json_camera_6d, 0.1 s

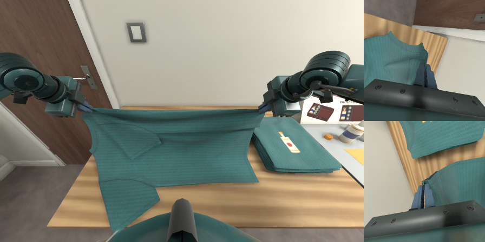R 293 -44 470, 0 28 96, 0 96 -28, 5. L -340 -43 472, 0 27 96, 0 -96 27, 3. Base. Head 0 40. Camera 526, 0 -77 -64
{"right": {"position": [0.293, -0.044, 0.470], "rotation": [1.000, 0.004, -0.004, -0.005, 0.961, -0.276], "gripper": 0.005}, "left": {"position": [-0.340, -0.043, 0.472], "rotation": [-1.000, 0.003, -0.002, -0.004, -0.963, 0.269], "gripper": 0.003}, "base": [0.000, 0.000, 0.000], "head": [0.002, 0.699]}

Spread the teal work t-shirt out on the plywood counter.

{"right": {"position": [0.293, -0.044, 0.493], "rotation": [1.000, 0.003, -0.004, -0.004, 0.958, -0.287], "gripper": 0.007}, "left": {"position": [-0.341, -0.044, 0.494], "rotation": [-1.000, 0.003, -0.003, -0.004, -0.961, 0.278], "gripper": 0.000}, "base": [0.000, 0.000, 0.000], "head": [0.002, 0.699]}
